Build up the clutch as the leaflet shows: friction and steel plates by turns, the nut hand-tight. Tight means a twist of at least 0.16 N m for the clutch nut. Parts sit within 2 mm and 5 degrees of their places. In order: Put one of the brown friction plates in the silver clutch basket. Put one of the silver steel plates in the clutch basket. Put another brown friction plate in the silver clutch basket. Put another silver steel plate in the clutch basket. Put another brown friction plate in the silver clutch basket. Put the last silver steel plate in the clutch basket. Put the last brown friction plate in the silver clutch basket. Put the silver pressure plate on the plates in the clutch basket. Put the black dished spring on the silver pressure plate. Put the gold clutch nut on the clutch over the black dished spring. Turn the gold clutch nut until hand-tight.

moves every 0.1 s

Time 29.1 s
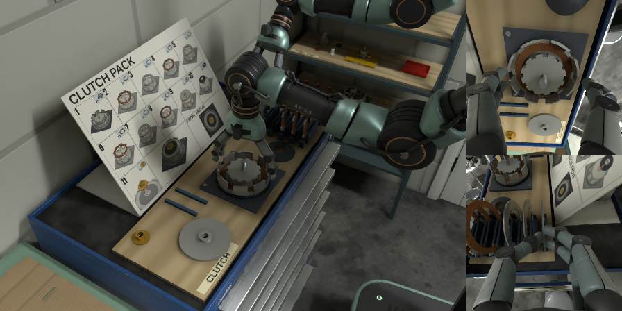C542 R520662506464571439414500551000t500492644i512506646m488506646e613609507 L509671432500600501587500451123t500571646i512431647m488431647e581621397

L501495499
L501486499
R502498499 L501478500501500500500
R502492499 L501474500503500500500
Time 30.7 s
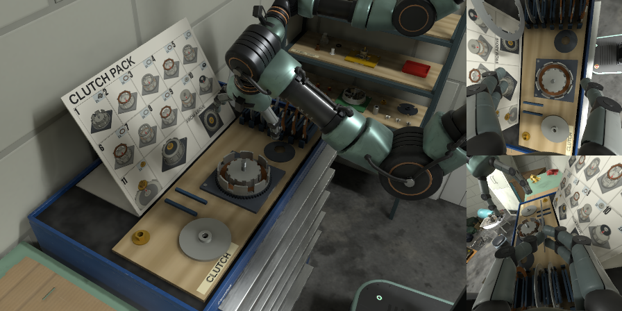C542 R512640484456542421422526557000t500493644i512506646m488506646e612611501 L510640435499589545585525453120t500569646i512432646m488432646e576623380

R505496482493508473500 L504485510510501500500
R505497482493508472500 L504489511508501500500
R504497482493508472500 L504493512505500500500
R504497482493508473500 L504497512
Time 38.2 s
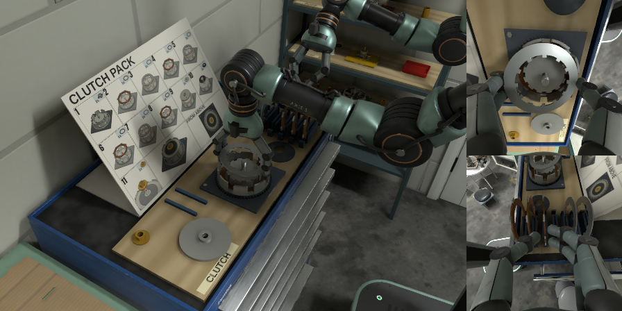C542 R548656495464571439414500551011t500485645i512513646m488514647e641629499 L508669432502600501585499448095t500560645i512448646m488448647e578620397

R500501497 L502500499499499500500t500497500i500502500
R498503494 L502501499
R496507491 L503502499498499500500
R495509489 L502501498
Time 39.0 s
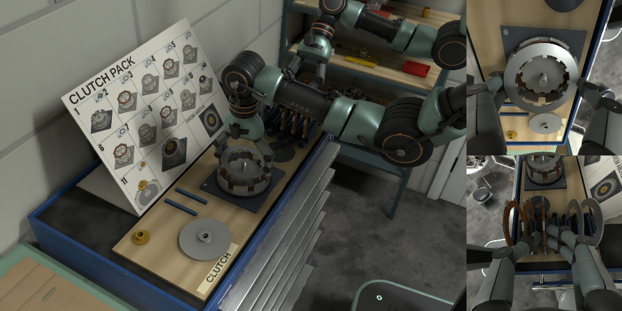C542 R545661490464571439414500551005t500489645i512511647m488510647e639630494 L508671431502600499586498449096t500561645i512448646m488449646e579620397

Rt500505500i500494500m500494500 Lt500502500i500497500m500497500
Rt500505500i500494500m500495500 Lt500503500i500496500m500496500
Rt500501499i500499499m500498499 Lt500504500i500495500m500494500
R501500499t500508495i500495496m500493496 Lt500508500i500489500m500484500
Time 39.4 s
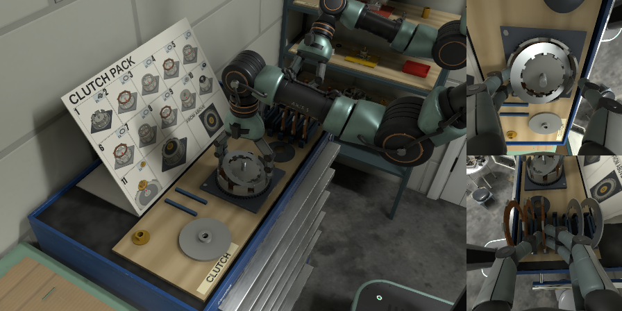C542 R546661490464571439414500551000t500490646i512508647m488508647e639630494 L509671431502600499586498449103t500565645i512443646m488447647e579620397

Rt500516491i500489494m500487493 Lt500504500m500482499
Rt500521489i500485493m500484492 Lm500480498
Rt500519490m500484492 Lt500498500i500498500m500479496
Lm500477495
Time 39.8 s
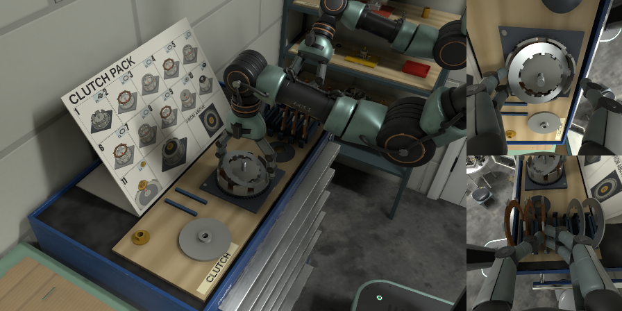C542 R546661490464571440414500551000t500493645i512507646m488507646e639630494 L509670431502600499586498449110t500567645i512434646m488445649e579620397

Lm500476494
Lt500500501m500474493
Lm500494497
Lm500508502
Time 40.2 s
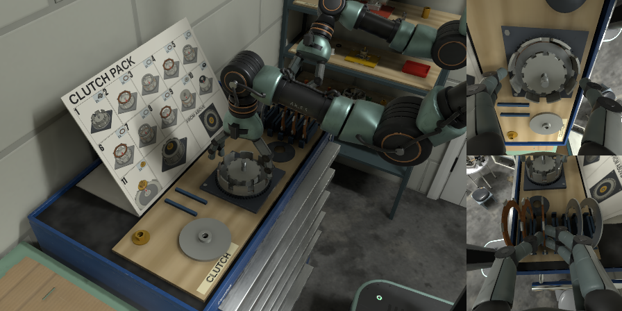C542 R545661491464571439414500551000t500493645i512507646m488507646e639630494 L508671432502600499586498449120t500567646i512434646m488424644e579620397

Lm500511503
L503497499m500508502
L502494499
L501489499
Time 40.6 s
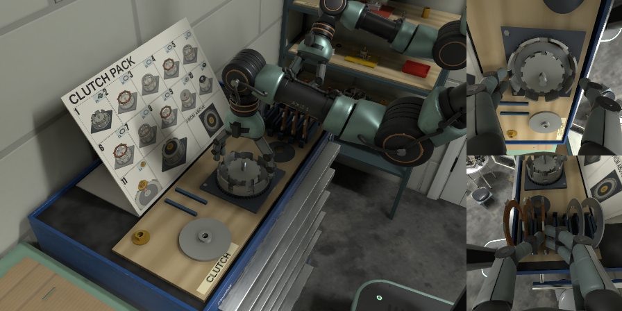C542 R546661490464571440414500551000t500492645i512507646m488507646e639630494 L509669431502600499586498449116t500567646i512434646m488434646e579620397

L500480499
R501497499 L501473500502500500500
R501491499 L502474499505500500500
R501484498499500501500 L502479498507501500500t500505499i500495500m500496500
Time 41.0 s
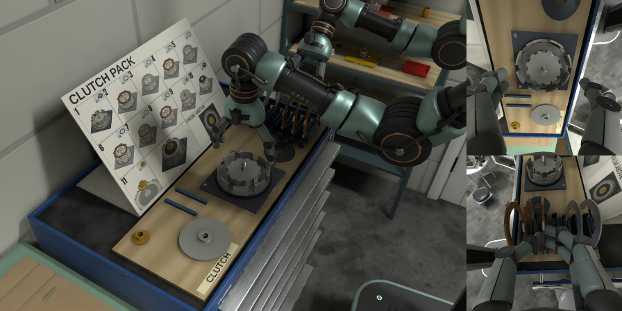C542 R545659490464571439414500551000t500493645i512507646m488507646e639630494 L509660432502600504586500449116t500567646i512434646m488434646e578620397

R498480494496500503500 L501482498509501500500t500507499i500493500m500494500
R495479489492500505500 L501482498511500500500
R490476482488500507500 L501482498512500501500t500503500
R487473476485500509500 L501482497512501501500
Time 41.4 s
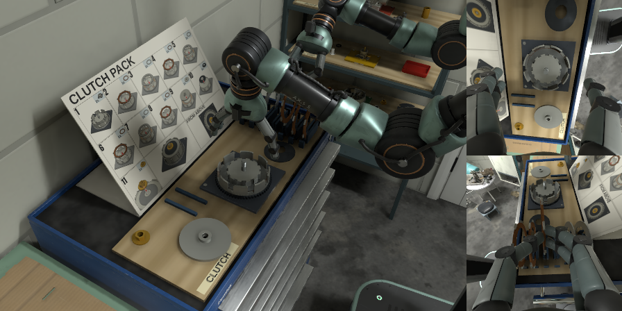C542 R542650485459560431414500551000t500493644i512507646m488507646e639629494 L509652432501598519585509449126t500574645i512427646m488428646e577621391

R486473474483500509500 L501482498511501500500
R487476475483501508500 L501482498511500500500
R487482480485502502500 L502482501512500501500
R488488485487504495500 L503482503512501501500
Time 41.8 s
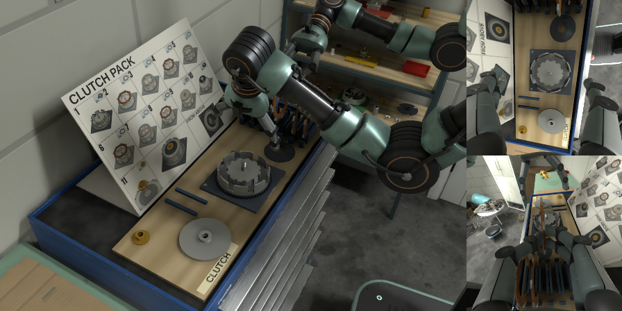C542 R536641475454540421415506553000t500493644i512507646m488507646e636629491 L509645432500594535585518450126t500574645i512427646m488428646e576622383

R488492489490506487500 L503482506512501501500
R488496491492507480500 L503483508511501500500
R487497492493507475500 L504485510511500500500
R487497493493508473500 L504486512510500501500
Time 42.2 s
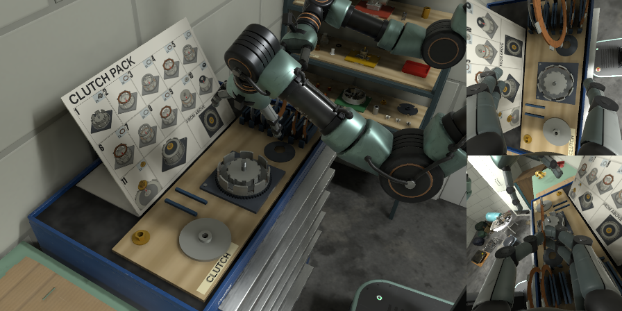C542 R531639472457542420425532557000t500493644i512507646m488507646e629626489 L510639435500588548584526453126t500574645i512427646m488428646e575622379

R487497494494508473500 L505490512507500501500
R486497494494508473500 L505493512505500500500
R486498494494508473500 L505497512
R485499493493509472500 L505498512
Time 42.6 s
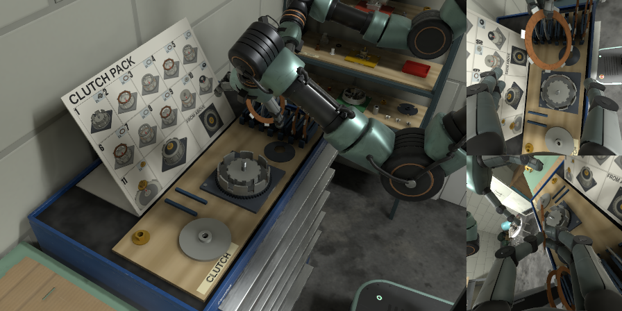C542 R524639469468551420455566560000t500493644i512507646m488507646e619620489 L511636441500584554584529455126t500574645i512427646m488428646e577623380

R485499494493509472500 L505499512
R486499494494508474500 L504499512
R487499495494507476500 L504499512
R489500495495506480500 L504498510
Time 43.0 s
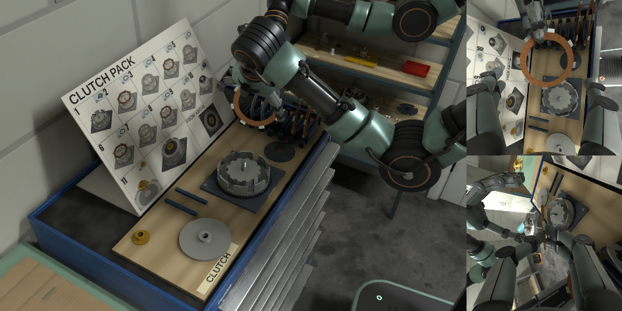C542 R518639466478553418489582556000t500493644i512507646m488507646e608610491 L512636446500584554584529455126t500574645i512427646m488428646e578623385

R492499497497505486500 L504499507
R496499498498503491500 L503499504
R500499499499501496500
hold
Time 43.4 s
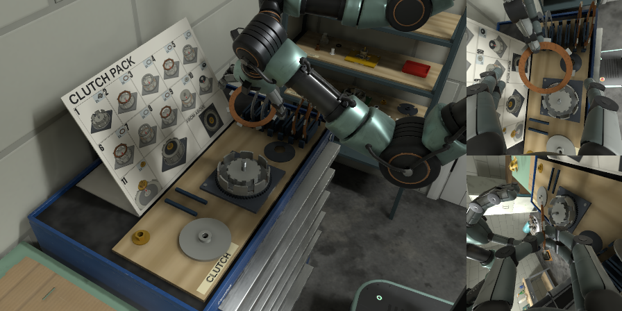C542 R516640466482553417501584554000t500493644i512507646m488507646e603604493 L513636447500584554584529455126t500574645i512427646m488428646e579623387

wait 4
R502499501
hold
hold
hold
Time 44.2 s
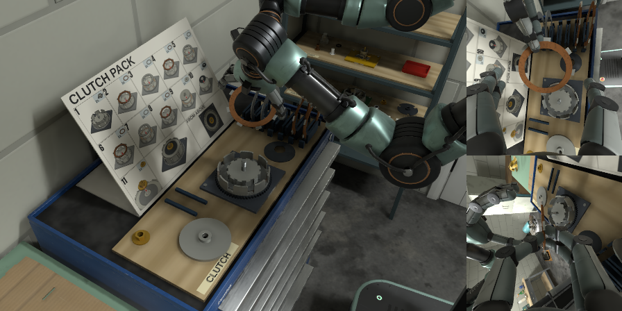C542 R516640466482553417500584554000t500493644i512507646m488507646e603604493 L513636447500584554584529455126t500574645i512427646m488428646e579623387

L502502502499501501500
L502506505498501501500
L503512510497500500500
L503516513497500500500
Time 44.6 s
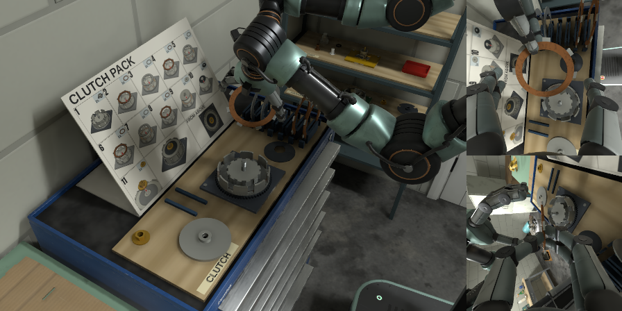C542 R516640466482553417500584554000t500493644i512507646m488507646e603604493 L513640450500586552584528453126t500574645i512427646m488428646e580623390

L503515512497500501500
L503511509497500501500
L503506505
L502502502
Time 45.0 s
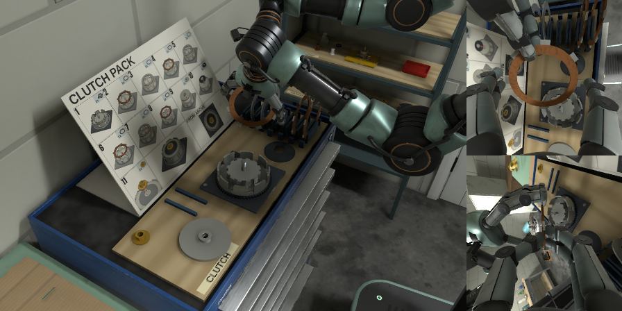C542 R516640466482553417500584554000t500493644i512507646m488507646e603604493 L514645454500587549583527452126t500574645i512427646m488428646e582623395

hold
hold
Lt500491500i500510500m500509500
Lt500487500i500513500m500513500
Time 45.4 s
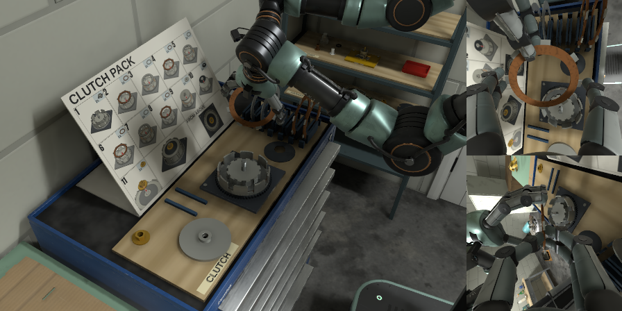C542 R516640466482553417500584554000t500493644i512507646m488507646e603604493 L514645453499587549584527452119t500569646i512433647m488433647e582623395

Lt500488500i500512500m500512500
Lt500500501i500507501m500502501
Lt500497502i500500501m500505502
Lt500492503i500502501m500509503
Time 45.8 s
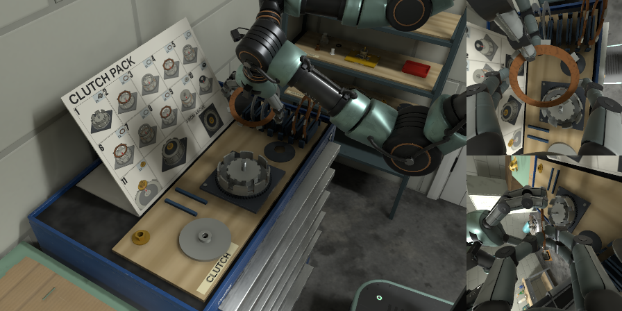C542 R516640466482553417500584554000t500493644i512507646m488507646e603604493 L514645453499587549584527452115t500568646i512438647m488434646e582623395

Lt500487503i500505501m500512502
Lt500488503
Lt500487502i500508501m500513502
Lm500513502
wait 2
Rt500509496i500493497m500491496
Rt500501500i500499500m500499500
Rt500499500i500501500m500502500
Rt500498500i500503500m500503500 L501499500
Rt500497499i500504499m500503499
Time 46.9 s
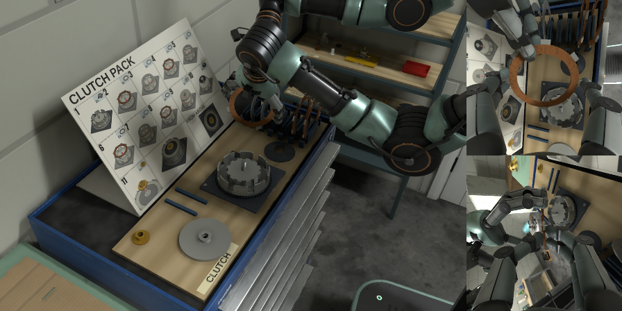C542 R516640466482553417500584554002t500490645i512510646m488510647e603604493 L514645453499587549584527452112t500566646i512439647m488435646e582623395

Rt500496500m500503500
Rt500497500i500503500m500504500
Rt500498500
Rt500498500
R502498501i500501500
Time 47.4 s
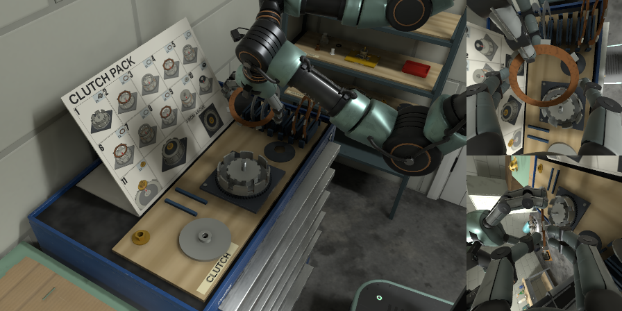C542 R516640466482553417500584554009t500486645i512513646m488513646e603604493 L514645453499587549584527452112t500566646i512439647m488435646e582623395

R503495508
R506490519
R509490527502498502500 L501499499
R511496529504496507500t500499501i500501501 L501500498499500500500
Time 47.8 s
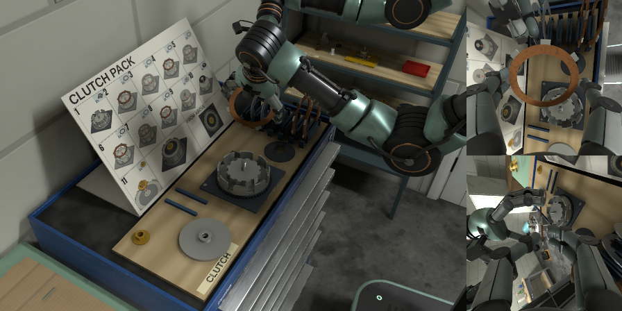C542 R517637473482554417499584555011t500485645i512513646m488514646e604604496 L514645453499587549584527452112t500566646i512439647m488435646e582623395

R511502530507492513500 L500504494495500500500
R513507531511488518500 L498509487490499500500
R513507533514485522500 L496515478484499499500
R514508533514484524500 L495521471480499499500
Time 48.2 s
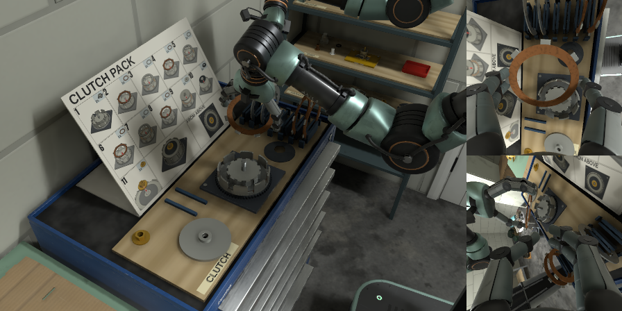C542 R522640486480561423471572564012t500484646i512514647m488514646e608606502 L512649448499593537584520450112t500566646i512439647m488435646e581622395

R514509533515484525500 L494524467478498499500
R514509534515484526500 L494525468478498500500
R513510531515483526500 L495524473481499500500
R511511527515483525500 L497523482486499500500
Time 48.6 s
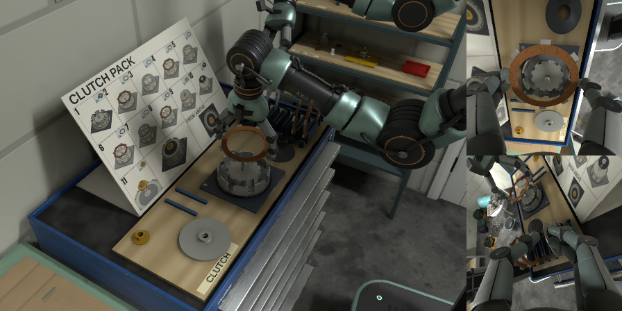C542 R527644500474568431435540565012t500484646i512514647m488514646e614611507 L509660435500600509585505448112t500566646i512439647m488435646e580621397

R509518521514484524500 L498522489491499500500
R506525512512487521500 L500518495
R504526505510490517500 L501512498
R503520501507493511500 L501507499
